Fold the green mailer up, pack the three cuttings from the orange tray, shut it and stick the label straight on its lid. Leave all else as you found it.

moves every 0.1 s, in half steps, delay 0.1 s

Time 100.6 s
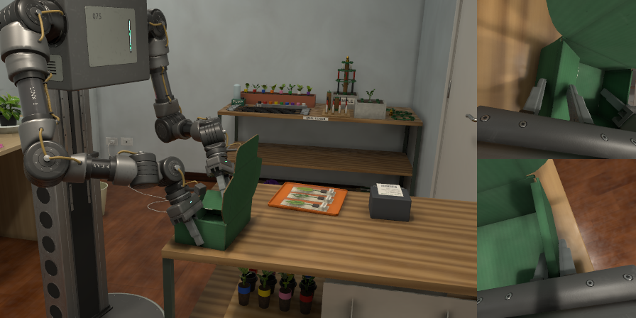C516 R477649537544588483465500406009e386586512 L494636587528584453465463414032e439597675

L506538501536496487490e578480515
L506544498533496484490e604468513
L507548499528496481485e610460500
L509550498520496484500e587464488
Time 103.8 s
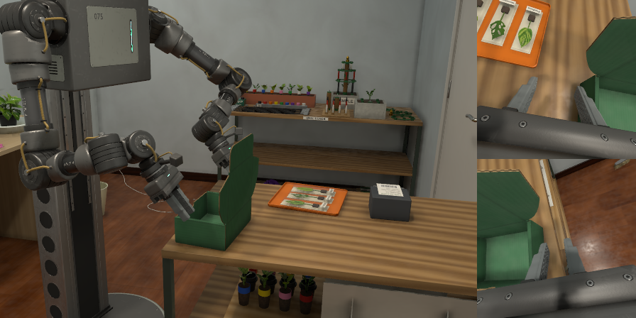C516 R470621518559580497476514404025e374597536 L511627609563573472463496407062e497557690

L592498537502504506500e488488555
L588498528507502512500e492494529
R500498503 L582498517509500518500e508490497
L587498508513500523500e524480469
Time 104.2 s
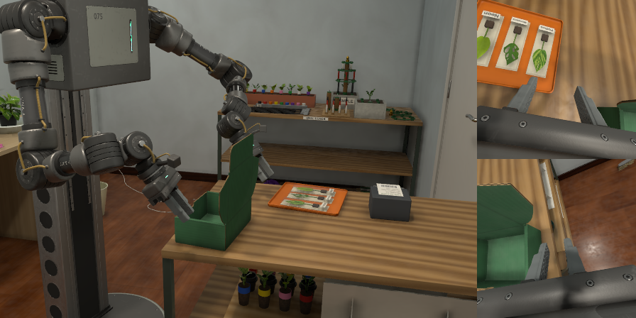C516 R470620516560580499478516404025e375595530 L529626616559576473462497408062e498552699

L594496503518500529500
L598494502520500532500
L592498504519500534500
L559516504512500521500
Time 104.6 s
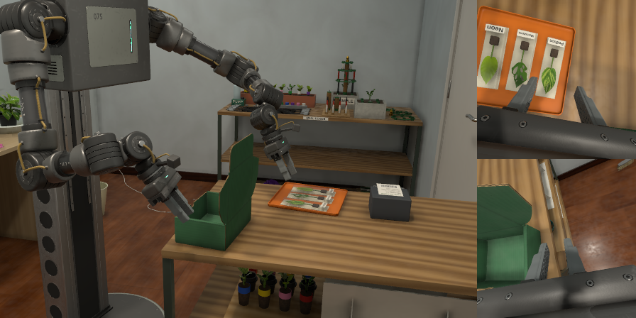C516 R470620516560580499477516404025e375595530 L549625616541589483462499407062e504546690

L522538503505500509500
L500554503
R498500501 L497552502
L498536501
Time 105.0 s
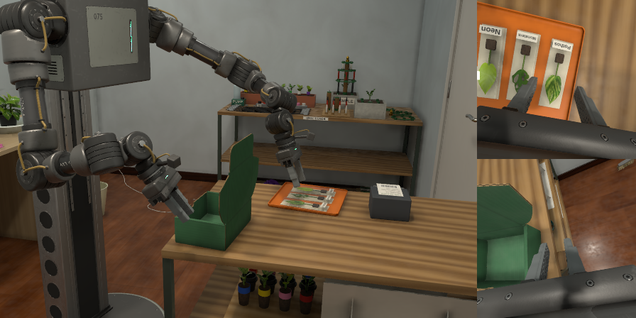C516 R470620516560580499477516404025e375595530 L554633617535593486462500407062e506547680

hold
hold
hold
hold
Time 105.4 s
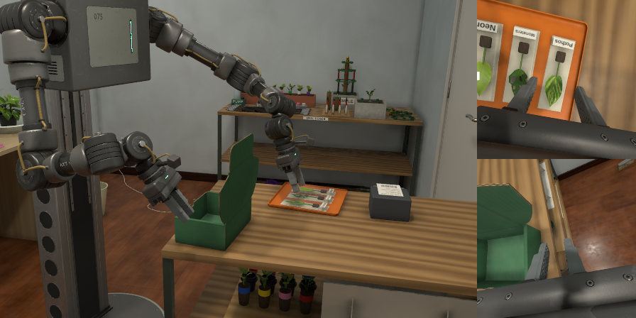C516 R470621516560580499477516404025e375595530 L554636616535593486462500407062e505549679

hold
hold
R497498500
hold
hold
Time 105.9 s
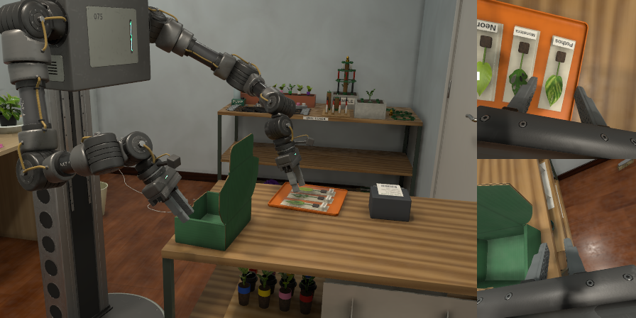C516 R470621516560580499477516404025e375595530 L554636616535593486462500407062e505549679

hold
L506522495501500502500
L513544490502498506500
L517554489502498506500
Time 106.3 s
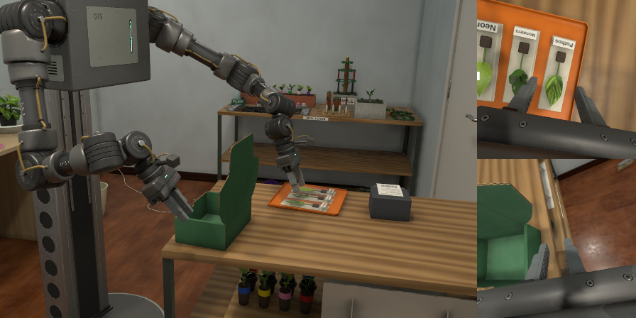C516 R470620516560580499477516404025e375595530 L555637616535593486462500407062e505549678

L517546492502500503500e496510450
L513540495501500502500
L510528497
L504518499
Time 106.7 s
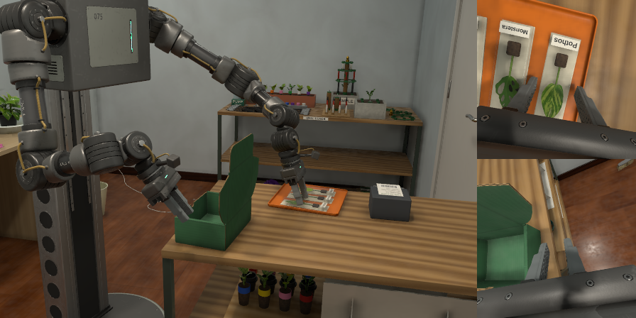C516 R470620516560580499477516404025e375595530 L558647614532594488463500407062e503552668

hold
hold
L500500500500500500497
hold
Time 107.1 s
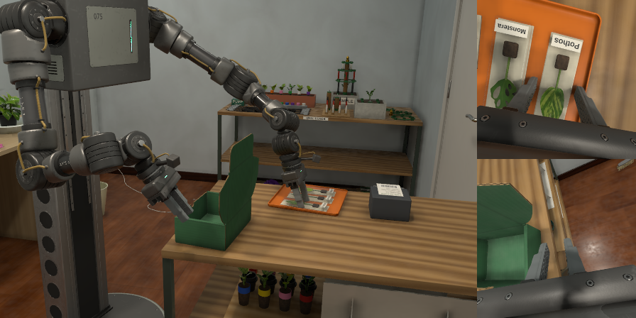C516 R470620516560580499477516404025e375595530 L558650614532594488463500407062e503553666

hold
L500500500500500500497
hold
L500500500500500500497
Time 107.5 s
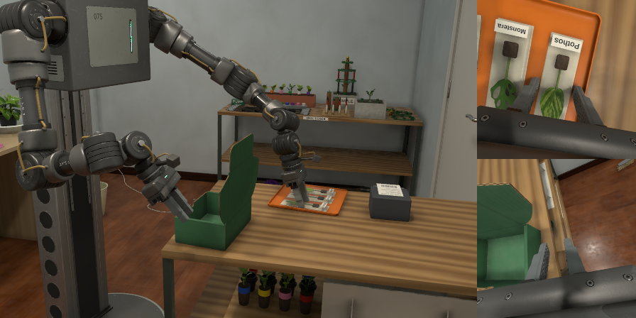C516 R470620516560580499477516404025e375595530 L558650614532594488463500407056e503553665

hold
L500500500500500500497
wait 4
L500480500
L500454500499500498500
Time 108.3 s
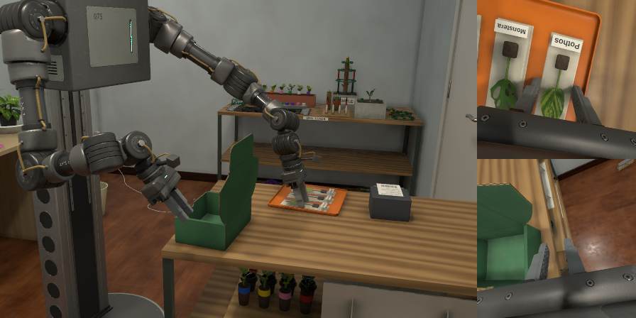C516 R470620516560580499477516404025e375595530 L559650614532594488463500407051e503553665

L502420499498500494500
L497402505497502492500
L483402524498510491500
L463424544499520493500e507460599
